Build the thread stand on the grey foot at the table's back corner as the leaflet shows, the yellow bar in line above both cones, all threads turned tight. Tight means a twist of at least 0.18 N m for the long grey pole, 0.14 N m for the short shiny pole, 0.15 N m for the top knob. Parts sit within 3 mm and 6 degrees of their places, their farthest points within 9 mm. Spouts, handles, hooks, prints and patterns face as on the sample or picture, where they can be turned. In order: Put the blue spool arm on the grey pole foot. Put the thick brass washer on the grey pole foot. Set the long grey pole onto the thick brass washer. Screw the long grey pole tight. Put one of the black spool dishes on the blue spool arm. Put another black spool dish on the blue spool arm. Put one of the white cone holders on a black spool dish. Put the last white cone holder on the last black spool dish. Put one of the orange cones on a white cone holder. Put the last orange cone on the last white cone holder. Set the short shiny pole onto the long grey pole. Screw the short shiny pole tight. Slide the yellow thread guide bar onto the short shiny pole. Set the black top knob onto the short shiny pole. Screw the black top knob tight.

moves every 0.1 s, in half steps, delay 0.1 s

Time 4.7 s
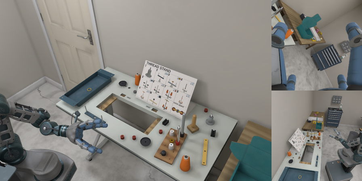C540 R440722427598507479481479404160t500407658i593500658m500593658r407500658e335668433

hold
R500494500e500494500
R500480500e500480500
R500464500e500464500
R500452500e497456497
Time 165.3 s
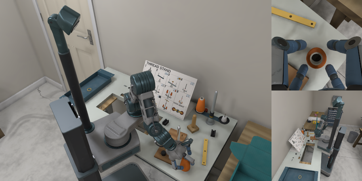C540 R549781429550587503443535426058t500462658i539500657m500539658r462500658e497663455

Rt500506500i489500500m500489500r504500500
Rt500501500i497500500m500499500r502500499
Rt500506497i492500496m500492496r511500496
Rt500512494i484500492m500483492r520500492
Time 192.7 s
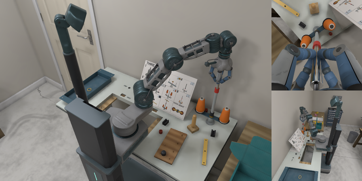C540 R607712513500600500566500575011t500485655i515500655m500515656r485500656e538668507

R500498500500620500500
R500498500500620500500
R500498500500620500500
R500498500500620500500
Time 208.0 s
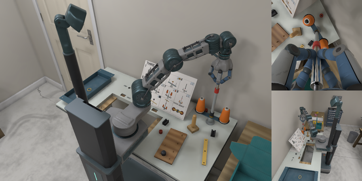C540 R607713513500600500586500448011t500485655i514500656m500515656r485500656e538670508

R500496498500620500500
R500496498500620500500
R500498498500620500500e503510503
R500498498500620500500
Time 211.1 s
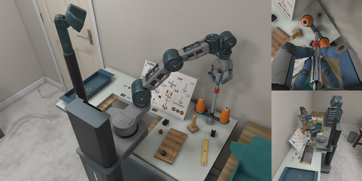C540 R607713513500600500595500468024t500479656i521500657m500522657r478500657e538670508

R500498500500382500500
R500500500500386500500m500501500e502500500
R500500500500398500500r499500500
R500500500498416500500
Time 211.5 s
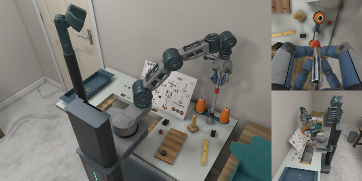C540 R607713513500600501587500549027t500477657i523500657m500523657r477500657e538669508

R500500500498450500500
R500500498500482500500
hold
R500500500500500500500
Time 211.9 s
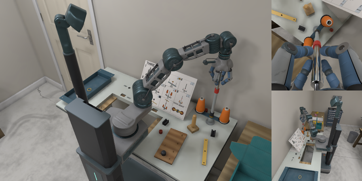C540 R607713513500600500568500573027t500477657i523500657m500523657r477500657e538669507

R500500500
hold
R500498500500502500500t500504500i495500500m500496500r505500500
R500498500500504500500
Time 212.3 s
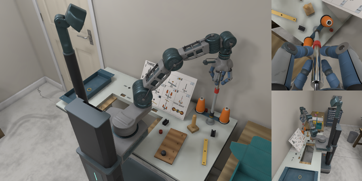C540 R607713513500600500568500573026t500478657i522500657m500523657r477500657e538669507

R500500500500506500500t500504500i495500500m500496500
R500500500500508500500t500504500i495500500m500496500r505500500
R500500500500530500500t500504500i499500500m500496500r505500500
R500500500500568500500t500504500i501500499m500496500
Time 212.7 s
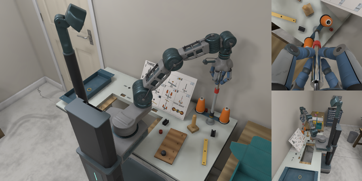C540 R607713513500600500576500565016t500482657i518500658m500518657r483500658e538669507

R500500500500596500500t500508496i484500492m500487493r513500493
R500502502500606500500t500518488i468500479m500472481r528500481
R500500502500600500500t500524483i460500471m500465473r535500472
R500498502500586500500t500523485i463500473m500467476r533500475
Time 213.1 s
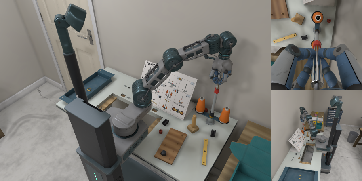C540 R607713512500600500600500499011t500484656i516500657m500515656r486500656e538670508

R500498502500572500500t500525483i459500468m500463471r537500470
R500498502500560500500t500526482i458500466m500462469r538500468
R502498502500552500500
R502498502500548498500
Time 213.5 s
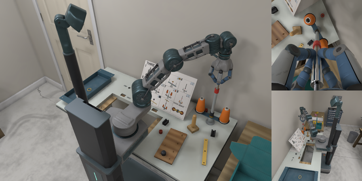C540 R607713512499600500589500454011t500485656i516500657m500514656r486500656e539670508

R502498502500548498500
R502498502500548500500
R502498502500548500500
R502498502500548500500
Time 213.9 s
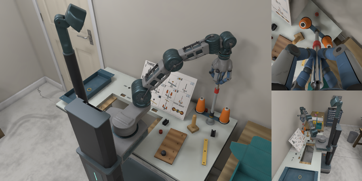C540 R607713513500600500568500426011t500485656i516500657m500514656r486500656e538670508

R502498502500548500500e503510503
R502498502500548500500
R502498502500548498500
R502498500500548498500
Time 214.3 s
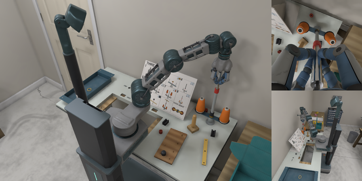C540 R607713513500600500542500409011t500485656i516500657m500515656r486500656e539672509

R502498500500548500500
R504498501500550500500i457500465m501462469
R504498501500550500500m501462469
R502498500500550498500m501462469
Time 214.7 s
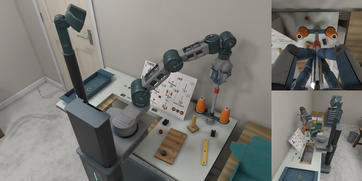C540 R606713513500600500503500400011t500485656i516500657m500514656r486500656e539672509

R504498501500542498500m501462469
R504496501500530500500m502462469
R500500500500490500500i457499465m502462468
Rm502462468r539499467
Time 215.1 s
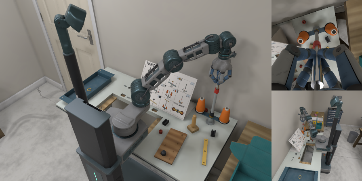C540 R607713513500600500489500401011t500485655i516500656m500515656r486500656e538672509

Ri458499466m502462468r539499467
Ri458499466m502462469r539499467
Ri458499466m502462469r539499467
R500500500500504500500i458499466m502462469r539499467
R500500500500512500500i458499466m502462469r539499467
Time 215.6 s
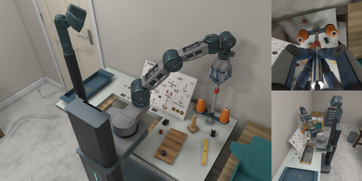C540 R606713513500600500493500400011t500485656i516500657m500515656r486500656e538672509

R500500500500516500500i458499465m502462468r539499467
Rt501526482i458499465m502462468r539499467
Rt501526482i458499465m502462468r539499467
Rt501526482i458499465m502462468r539499467
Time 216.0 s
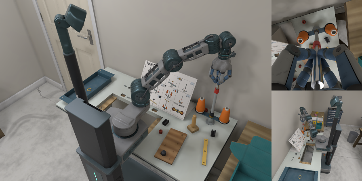C540 R606713513500600500486500401011t500485655i516500656m500515656r486500656e538672509

Rt501526482i458499465m502462468r539499467
Rt501523485i463499472m502466474r535499473
Rt500510495i483500491m501484491r516500491
R498500498t500499500i501500500m500501500r499500500
Rt500497500i503500500m500503500r497500500
R497500497t500496500i504500500m500504500r496500500
Rt500485500i514500499m500516500r483500500
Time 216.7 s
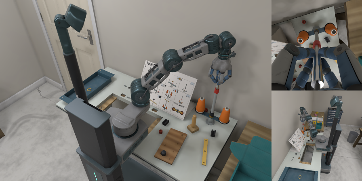C540 R606713513500600500485500401016t500482656i519500657m500517656r484500656e538671509

R497500497t500475500i524500499m500521501r477500500
Rt500481501i519500500m500518501r481500501
R498500500t500492501i510500501
R498500500t500500501i502500501
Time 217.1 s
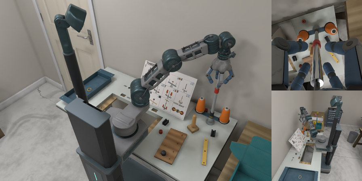C540 R606713512500600500485500401059t500459657i540500657m500538657r462500657e537671509

R497500497
R486500489i499500500m500501500
R474500480
R461498471
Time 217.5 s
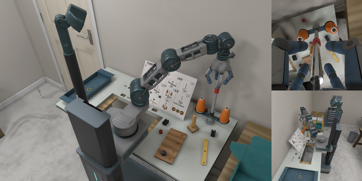C540 R604713510500600500485500401060t500460657i540500658m500539657r461500658e535670509

R455498464
R466502450500496498500
R485506437502494492500
R498512422501490486500
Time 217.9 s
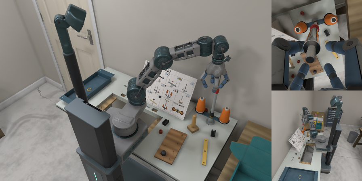C540 R596714500503600501487501401060t500460657i540500658m500539657r461500658e524665507

R503518409500488482500
R497528399497484477500
R491538396495482476500
R480548402490478479500
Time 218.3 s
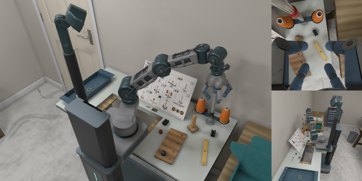C540 R596719479519598502499502400060t500460657i540500658m500539657r461500658e524681503

R472558408487474483500
R463568416486470491500
R457578423486470499500e480564467
R459586434488472508500e489546475
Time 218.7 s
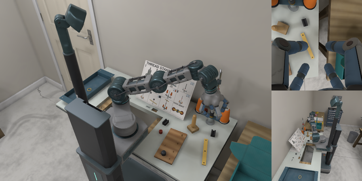C540 R588732461527596498519492402060t500460657i540500658m500539657r461500658e519699494

R465590445490474516500e502532480
R470592451495476523500e519524479
R477594454499480524500
R487600454501484525500
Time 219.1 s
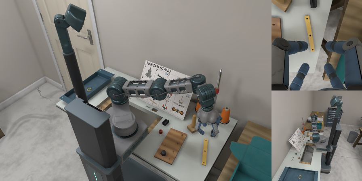C540 R582752450513599498537493407060t500460657i540500658m500539657r461500658e521706489

R491602457502488521500
R497602465501490516500
R502600472502492511500
R504584482501494506500
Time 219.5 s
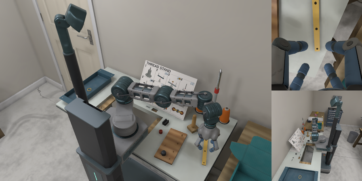C540 R580774443501600500545500411060t500460657i540500658m500539657r461500658e528718485

R502560492
R500532500
hold
hold
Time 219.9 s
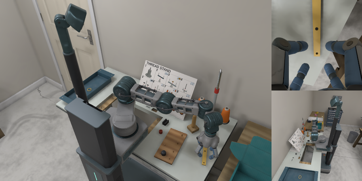C540 R580782442499600500546500411060t500460657i540500658m500539657r461500658e528725484

hold
R503508497t500503500i497500500m500497500r503500500e473506490
R502516498t500507498i489500497m500489497r511500497e453510482
R497518503t500503500i497500500m500497500r502500500e455510480
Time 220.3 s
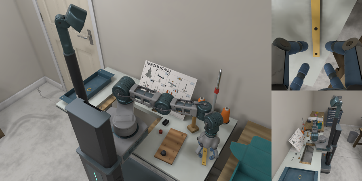C540 R581784441499600500546500411054t500463657i536500657m500536657r464500657e524726482

R499518504t500510497i485500495m500486495r515500495
R499532504t500498501i503500501m500503501r497500501e484518490
R502546502t500497501e491512492
R500550500e491502496
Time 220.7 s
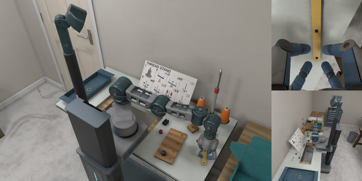C540 R581791442499600500546500411048t500465657i533500656m500533656r468500656e520727481

R502544500e499494496
R500528500m500502501e501494496
Re496496499
hold
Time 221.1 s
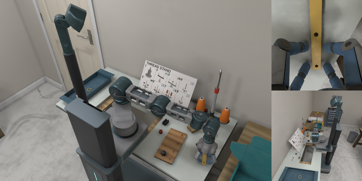C540 R581797442499600500546500411053t500464657i536500657m500536657r464500657e520726480

hold
hold
Rt500507500i494500500m500493500r506500500
Rt500512500i489500500m500488500r511500500
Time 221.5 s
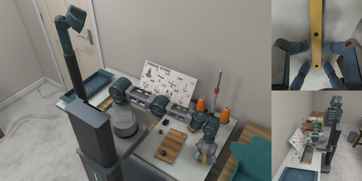C540 R581797442500600500546500411051t500465657i535500657m500535658r465500657e520726480

Rt500512500i489500500m500488500r511500500
Rt500512500i489500500m500487500r512500500
Rt500503498i495500498m500494497r505500498
Rt500503497i495500497m500493496r504500497
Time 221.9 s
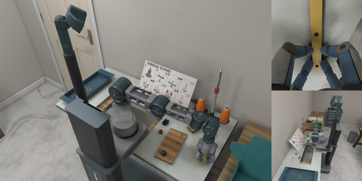C540 R581797442500600500546500411028t500477658i524500657m500524658r477500657e520726480

Rt500507497i491500497m500490496r508500497
Ri491500497m500491497r508500497
Rt500507498m500491497r509500497
Ri490500496m500489496r510500496
Rt500508497i489500495m500488495r511500495
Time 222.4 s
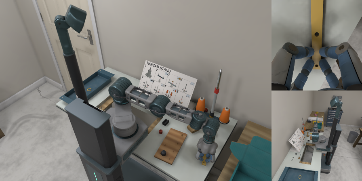C540 R581797442500600500546500411022t500479657i521500656m500521657r479500656e520726480

Rt500509497i488500495m500487495r512500495
R500498500t500510496i487500494m500486493r514500494
R500478500i486500493m500485492r515500493e502476498
R500452502500496500500t500511495i484500492m500484492r516500492e500454498
R503422507500488500500t500512494m500482491r517500491e501448504
R505408513502478500500t500513494i482500491r518500491
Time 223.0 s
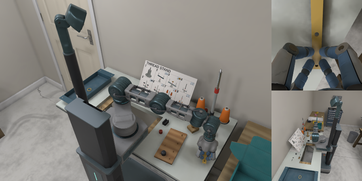C540 R581788442500600500549500413022t500479657i521500656m500520657r479500657e520719480

R510402521502464502500i481500490m500480489r519500490e510428512
R511404525502452502500t500514493i480500489m500479489r520500489e513410515
R514404532502444502500t500515493i479500489m500478488r522500489e516406520
R516402532502442502500t500516492i478500488m500477487r523500488e517406524
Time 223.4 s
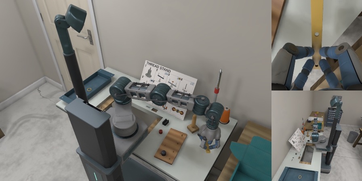C540 R583767448499600500575501434022t500479657i521500656m500520657r479500657e522702483

R514404532503442503500i477500487m500476487r524500487e516416520
R514402532503442503500t500517491i476500486m500475486r525500486e518426520
R514402532503442503500t500518491i474500486m500474485r526500485e522426523
R515404534503442503500t500519490i473500485m500473484r527500484e521416525
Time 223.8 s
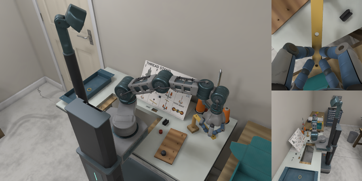C540 R586746455497600501596503471022t500479657i521500656m500520657r479500657e525685488

R516404532503442503500i472500483m500471482r528500483
R514404532504442501500t500520489i471500482r529500482
R511406533504440501500t500521488m500469481r530500481
R510412539502440500500i469500481m500469480r531500481
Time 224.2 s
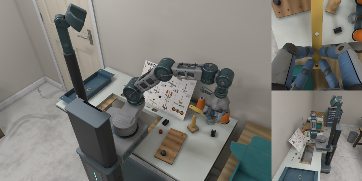C540 R589726462495600502599504514022t500480657i521500657m500520657r479500657e527671491

R507420544504436499500t500522487i468500479m500468479r532500479e490404500
R504426550505432497500t500523487m500467478r533500479e480406500
R495432552505422495500t500523486i467500478m500466477r534500478
R491434561503418495500t500524486i466500477m500465476r535500477
